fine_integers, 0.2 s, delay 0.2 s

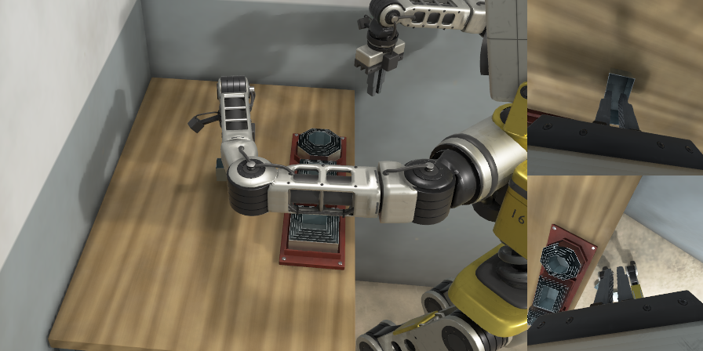R 448 -50 153, 0 0 -100, 0 -100 0, 9. L 500 318 61, 1 0 -100, 80 -60 1, 13. Base. Camera -443 925 1065, 59 -43 -68, -58 -81 1
44830,-4971,15318,-31375,-71,-13,861,49990,31839,6104,28044,14088,96,1343,0,0,0

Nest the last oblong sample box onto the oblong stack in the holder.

44816,-4979,15326,-31374,-71,-17,931,46197,28344,10895,24557,19515,111,2400,0,2,3
